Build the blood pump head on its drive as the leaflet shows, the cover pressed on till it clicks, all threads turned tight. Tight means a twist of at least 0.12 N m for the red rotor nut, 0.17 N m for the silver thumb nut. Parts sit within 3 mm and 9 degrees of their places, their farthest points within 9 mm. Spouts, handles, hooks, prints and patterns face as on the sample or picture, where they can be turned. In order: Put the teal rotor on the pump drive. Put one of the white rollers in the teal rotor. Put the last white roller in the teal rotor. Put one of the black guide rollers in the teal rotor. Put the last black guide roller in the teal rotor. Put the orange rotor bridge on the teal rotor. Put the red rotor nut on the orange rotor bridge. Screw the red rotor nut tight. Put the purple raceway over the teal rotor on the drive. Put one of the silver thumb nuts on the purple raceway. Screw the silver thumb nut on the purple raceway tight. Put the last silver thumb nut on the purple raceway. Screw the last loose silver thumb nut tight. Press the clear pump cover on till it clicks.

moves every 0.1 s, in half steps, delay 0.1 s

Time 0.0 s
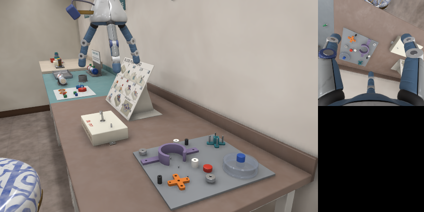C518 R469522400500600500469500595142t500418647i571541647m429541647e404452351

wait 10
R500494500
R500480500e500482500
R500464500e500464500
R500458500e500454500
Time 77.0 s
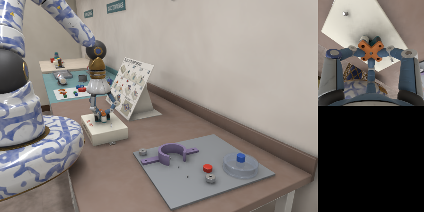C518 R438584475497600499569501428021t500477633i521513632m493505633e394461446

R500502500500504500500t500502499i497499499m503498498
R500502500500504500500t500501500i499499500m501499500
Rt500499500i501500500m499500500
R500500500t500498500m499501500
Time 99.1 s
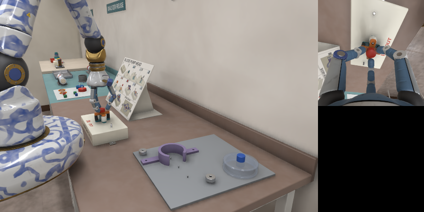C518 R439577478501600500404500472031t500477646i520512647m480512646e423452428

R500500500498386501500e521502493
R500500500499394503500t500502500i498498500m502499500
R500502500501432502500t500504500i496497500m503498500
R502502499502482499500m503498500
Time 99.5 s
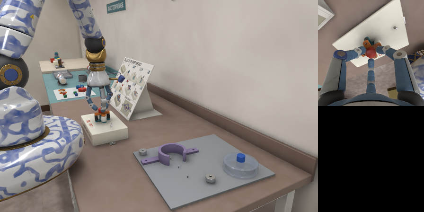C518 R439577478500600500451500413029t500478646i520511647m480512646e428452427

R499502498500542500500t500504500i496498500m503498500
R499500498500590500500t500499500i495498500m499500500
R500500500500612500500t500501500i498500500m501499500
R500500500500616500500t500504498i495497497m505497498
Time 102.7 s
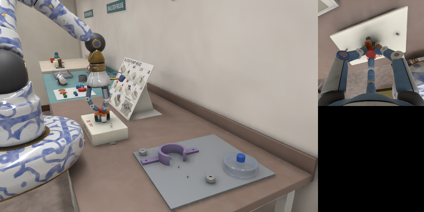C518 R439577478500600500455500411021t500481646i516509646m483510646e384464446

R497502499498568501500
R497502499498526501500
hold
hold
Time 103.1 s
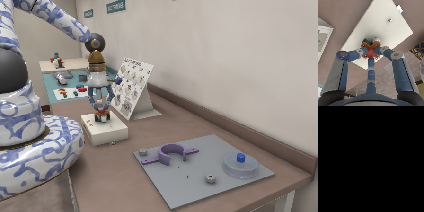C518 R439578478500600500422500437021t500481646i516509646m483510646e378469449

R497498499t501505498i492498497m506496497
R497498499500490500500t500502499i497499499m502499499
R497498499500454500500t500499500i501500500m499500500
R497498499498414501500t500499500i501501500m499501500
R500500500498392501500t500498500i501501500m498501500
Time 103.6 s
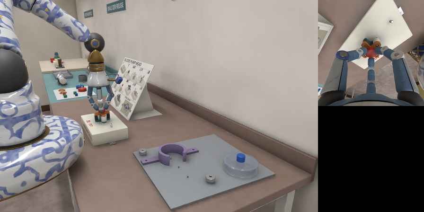C518 R439577478501600500431501427023t500480647i517509647m483510646e379468448

R500500500500388500500t500498500i502501500m497502500
R500500500500388500500m499501500
R499500498500388500500e535476481
R500500500500390500500
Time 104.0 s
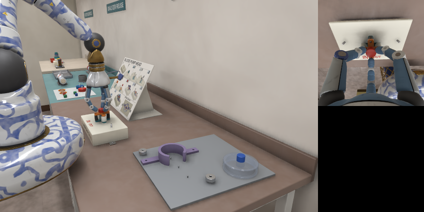C518 R439577478500600500503500400028t500478647i519511647m481512646e387461444

R500498500500390500500t500499500i501501500m499500501
R500498500500390500500
R500500500498388501500m499500500
R500500500498390501500
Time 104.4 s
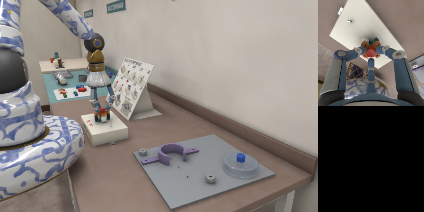C518 R439577478501600500574500433030t500477647i520511647m480512647e394457440

R500500500501392502500e531488486
R500500500501390502500
R500500500500390500500
R500498500500390500500
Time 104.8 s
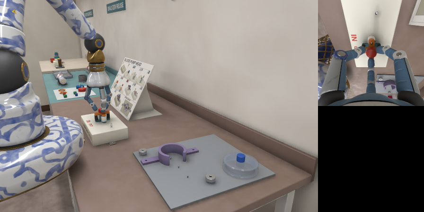C518 R438577478500600500600500506030t500477647i520511647m480512646e401455437

R499498498500390500500
R502500499498388501500
R500500500498390501500
R500500500500390500500e520496492
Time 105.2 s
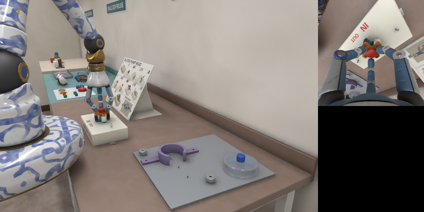C518 R438577478500600500565500576030t500477647i520511647m480512646e408453435

R500500500500390500500
R500500500500390500500
R500500500500390500500
R500498500498390501500
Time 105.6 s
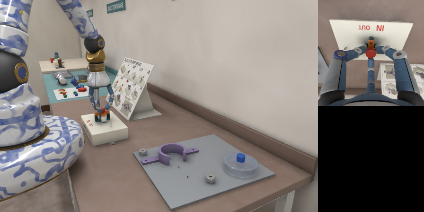C518 R438577478500600500490500600030t500477647i520511647m480512646e413452433

R500498500498390501500
R500500500501390502500
R500500500501390502500e519500492
R500500500500390500500
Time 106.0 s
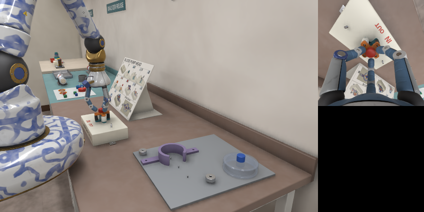C518 R438577478500600500422500562030t500477647i520511647m480512646e418452430

R500500500500390500500
R500500500500388500500
R500500500500396500500
R500500500500434500500
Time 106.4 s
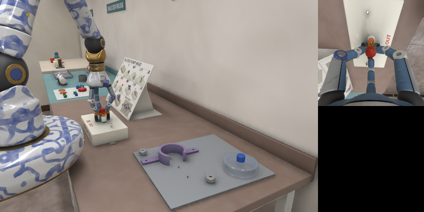C518 R438577478500600500401500487030t500477647i520511647m480512646e422452429

R500500500500474500500
hold
hold
R502500499t500505500i495497500m504498500
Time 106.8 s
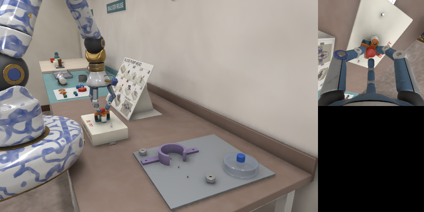C518 R438577478500600500409500459030t500477647i520511647m480512646e424452428

R502502499
R500504500t500505500i495497500m504498500
R500502500500506500500t500500499i499500499m504497500
R500500500500542500500t500502499i498499499m500499500
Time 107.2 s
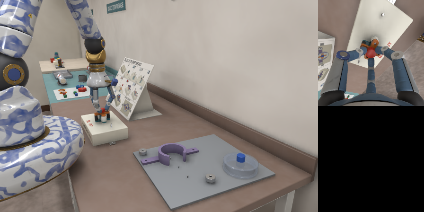C518 R439578478500600500409500459023t500480647i517510648m483510647e424452428

R500500500500580500500t500505498i493496497m504497498
R498502501500600500500t500509497i489494495m508495495
R498500501500602500500t500509497i488493495m509494495e473500512
R500500500500604500500
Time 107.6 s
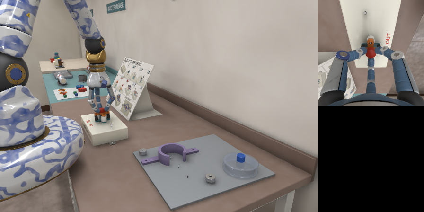C518 R439578478500600500401500514021t500481647i516509647m484510646e422452429

R500500500500598500500
R500500500500564500500i490494495
hold
Rt500507497i491494496m507496497
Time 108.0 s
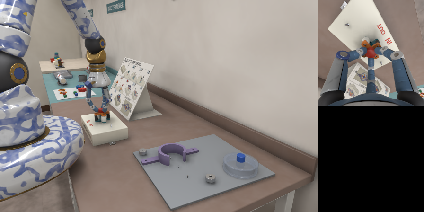C518 R439578478500600500424500565021t500481647i516509647m484509646e417452431

Rt500506498i493495497m506497498
R500500500500508500500t500508497i491494496m508495497
R500500500500546500500t500513494i484490491m514491492
R500502500500588500500t500518491i479487487m519488488
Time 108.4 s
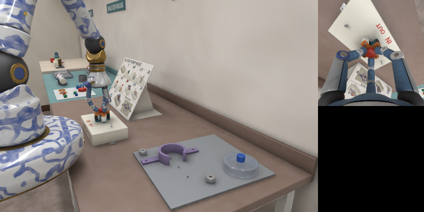C518 R439578478500600500428500569021t500481647i516509647m484510646e417452431

R497502499500610500500t500519491i477486486m521487487
R497500499500606500500t500521489i475485483m523486484
R500500500500568500500t500523488i473484481m525484482
R500500500500528500500t500524487i473483480m527484481
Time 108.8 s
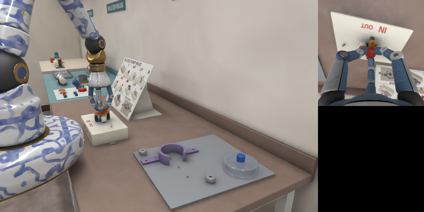C518 R439578478500600500492500600020t500481646i515509647m485509646e414452433

Rt500521489i475485483m524485484
Rt500517492i480487488m519488489
R497500499500506500500
R497500499500546500500m519488488e481502508
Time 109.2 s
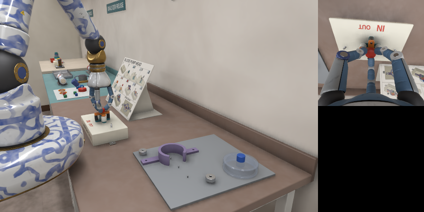C518 R439578478500600500498500600020t500481646i515509647m485510646e413452433

R500500500500588500500t500518491i479486487m521487487
R498500501500610500500t500520489i476485484m523485484
R498500501502608499500t500522487i474483481m526483481
R498500501501568497500t500523487i473483480m527483480
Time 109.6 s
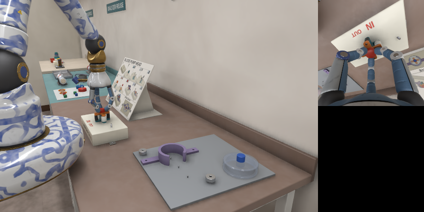C518 R439578478499600500556501583020t500482646i515509647m484510646e409453435

R498500501500528500500
hold
R500500500500500500500
hold
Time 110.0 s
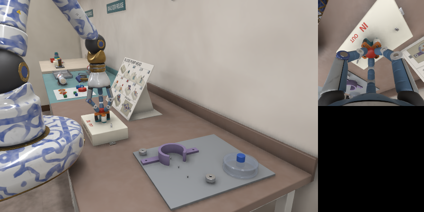C518 R439578478499600500572500569019t500482646i515509646m485510646e407454436

R498500501500506500500
R498500501500546500500
R498500501500588500500
R498500501500610500500e466510513
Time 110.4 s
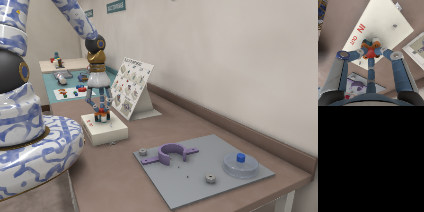C518 R439578478500600500586500551019t500482646i515509646m485510646e406454436

R498500501500606500500
R498500501501570497500
Rt500522488i473482480m526481480
R498500501500506500500
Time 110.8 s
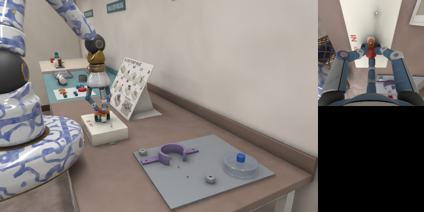C518 R439578478500600500600500494019t500482646i516508647m486511646e400456439

hold
Ri472484480m525479480
R498500501500502500500
R498500501500514500500
R498500501500528500500
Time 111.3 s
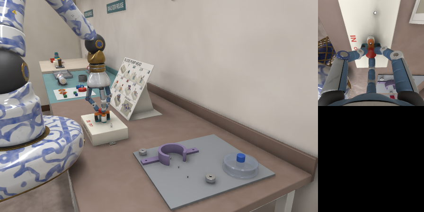C518 R439578478500600500600500492019t500482646i516508647m486511646e400456439

R498500501500534500500i471485480m524479480
R498500501500534500500
R498500501500536500500
R498500501500534500500i470487480m523476480
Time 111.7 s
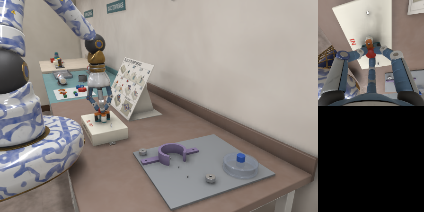C518 R439578478500600500596500471019t500482646i516507646m486512646e398456440

R498498501500522500500
Ri469489480
hold
hold
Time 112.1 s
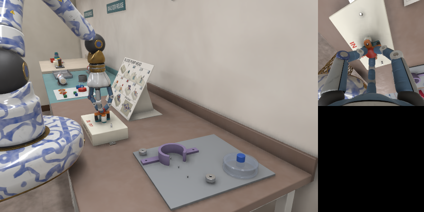C518 R439578478500600500590500457019t500482646i517506647m486511646e397457440

R498500501500516500500
R498500501500530500500i469490480m523476480
R498500501500536500500
R498500501500536500500i468492480m522474479
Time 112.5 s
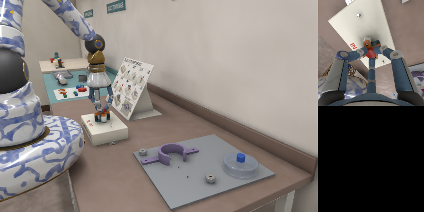C518 R439578478500600500585500448019t500482646i517506646m486512646e396457440

R498498501500538500500
R498498501500534500500i466495480m520472479e484508508
R498500501500524500500
Ri466498481m518469480
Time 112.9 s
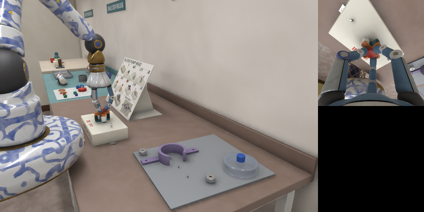C518 R439578478500600500570500429019t500483646i518503646m488514645e394458442

hold
Rt501522488i466499481m517467479
R498500501500500500500t501517492i473496486m516475485
R498500501501490502500t500506498i491499497m506493497
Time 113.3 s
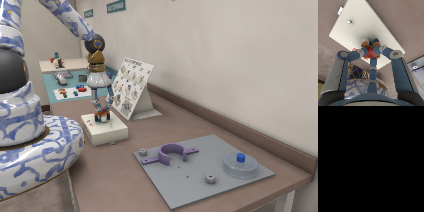C518 R439578478500600500568500426019t500483646i517505646m489514645e393459442

R498500501501478502500t500499500i501499500m499500500
R499498498500470500500t500499500i501501500m499500500
R499496498500468500500t500498500i501501500m499500500
R500494500500478500500t500498499i501501499m498500499
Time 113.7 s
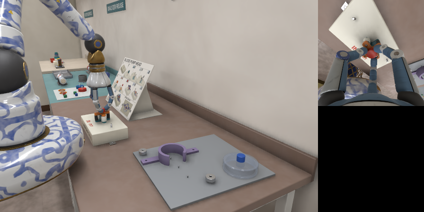C518 R438578478500600500579500439024t500481646i520505647m487517646e394458441

R500492500t500495499i504504499m495500499
R500488500t500495500i503506499m493498500
R500488500t500496501i502506500m494497501
R500492500t500498501
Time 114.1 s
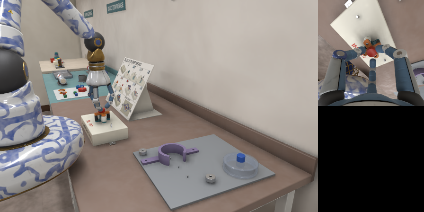C518 R438576478500600500583500444032t500476646i523509646m482515645e395456440

Rm498498501
hold
Rm499499500
R502496499t500497500i502503500m497501500
R510482493500496500500t500491500i507505500m492504500
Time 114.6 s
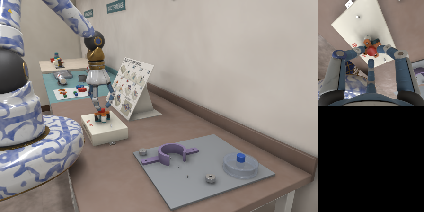C518 R438575478500600500583500444034t500475646i522512646m479513646e395456439

R518470484500490500500t500486500i512508500m488507500
R535478468500478500500t500483500i515509500m485509500
R552496457500468500500t500482500i516509500m484509500
R563506449500462500500t500482500i516510500m483510500
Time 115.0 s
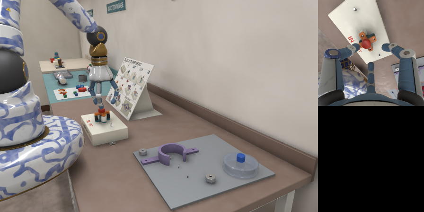C518 R444571473500600500589500454064t500459647i535520646m466520647e398453435

R563510449500462500500t500484500i515509500m485509500
R561512448500462500500i510506500
R561512448499462498500
R562512449499462498500e540504499
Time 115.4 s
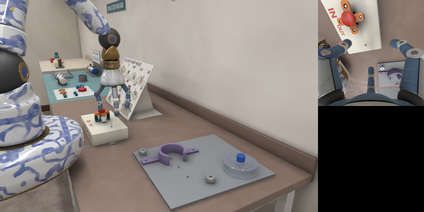C518 R457574462500600501598501480101t500441647i551529647m450530647e408452433

R561512448500462500500m499500500e543506500
R561512448500462500500
R562510449499462498500
R562512449499462498500
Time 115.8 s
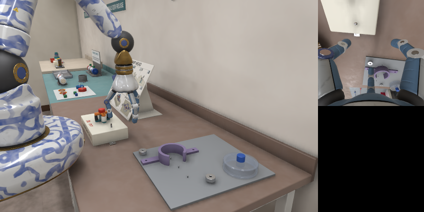C518 R470576452500600501600500508103t500440647i551530646m448530647e418453432

R562512449500460500500
R562512447498460501500
R561512448499462498500
R562510449499462498500
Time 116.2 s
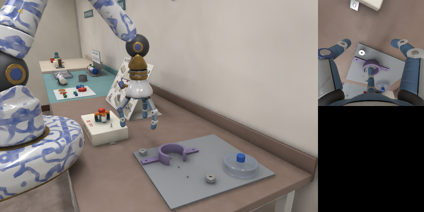C518 R483579441499600500593501536103t500440647i551530646m448530647e429454430

R561510448500462500500
R562512447500462500500
R562512447500462500500
R562512449499462498500
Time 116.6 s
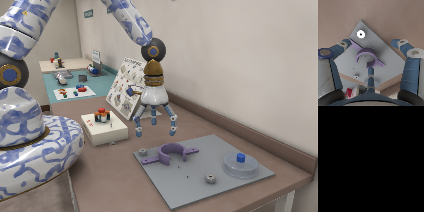C518 R496581430499600500580501560103t500440647i551530646m448530647e440457426

R558516451499464498500
R544520463500470500500
R530524475500476500500
R514516488
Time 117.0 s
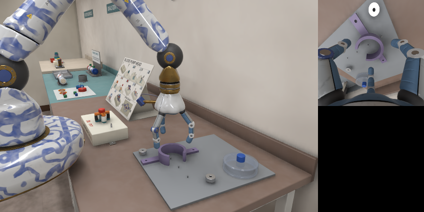C518 R506585421499600500563501577103t500440647i552530646m448530647e451462421

R504506495501496497500
hold
hold
R501522502e511514512
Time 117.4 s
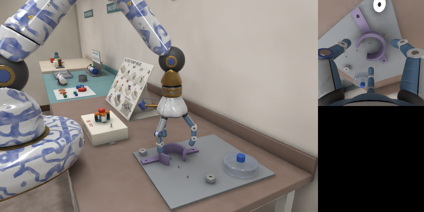C518 R507587420500600500560500580103t500440647i552530646m448530647e453463420

R503542501
R504544498
R501532497
hold
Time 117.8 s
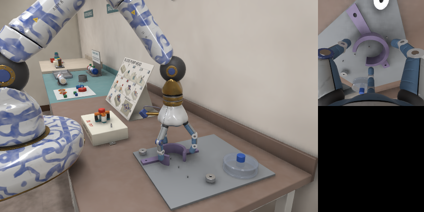C518 R508594419500600500561500580103t500440647i552530646m448530647e457467422

R498506501
R500500500
hold
hold
hold
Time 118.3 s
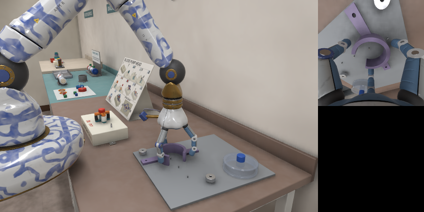C518 R508595420500600500561500580103t500440647i552530646m448530647e458468422

Rt500506500i495497500m504498500
hold
Rm504497500
Ri495497500m504497500
Ri495497500m504497500
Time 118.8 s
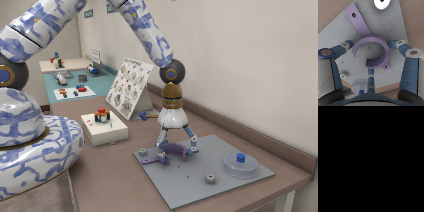C518 R508595420500600500561500580093t500446647i547527646m452528647e458468422

Rt500501500m504498500
Rt500502500i500499500m505498500
Rt500504500i501500500m505498500
Rt500499500m500501500
Rt500503500i493496500m505497500
Rt500508500i486493499m511493499
Rt500512499i483490498m516491498
R500492500
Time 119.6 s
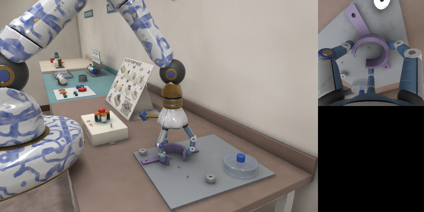C518 R508595420500600500561500580086t500448647i544525647m456525647e458468422

R500478500
R490464507500506500500i485492498
R474454520500516500500
R460452535500526500500
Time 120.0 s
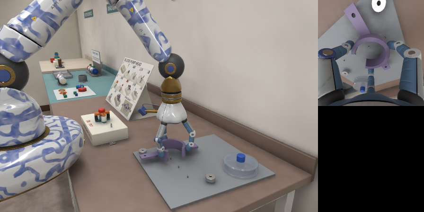C518 R507590421500600500563500578085t500448647i543525647m457525647e455465422

R445458545500534500500
R438468551500536500500
R436472554501538502500
R436474554499538503500
